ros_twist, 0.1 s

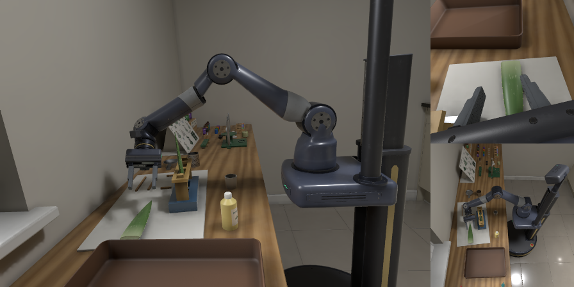R 628 209 943, -12 75 -65, 96 27 13, 59. Base. Camera 311 913 1233, 11 -97 -24, -99 -10 -8

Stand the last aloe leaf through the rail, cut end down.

twist: {linear: {x: 0.039, y: -0.023, z: -0.142}, angular: {x: 0.23, y: 0.29, z: -0.35}}
gripper: {position: 0.059}
cmd_vel: {linear: {x: 0.000, y: 0.000}, angular: {z: 0.00}}
